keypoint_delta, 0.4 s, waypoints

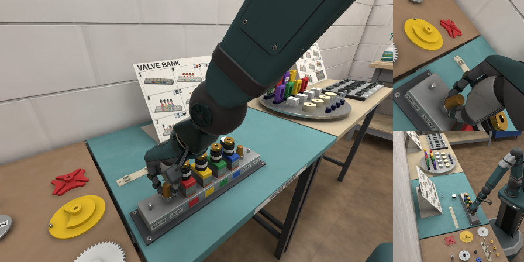R -70 295 288, 0 100 -1, -78 1 63, 5, tips 8 31 124, 22 57 125, 7 45 69. Base. Camera 360, -1 47 88, 100 2 0

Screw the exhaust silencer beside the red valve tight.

R500500500497500503504500497t510504498i495498498m500500499 B500500500
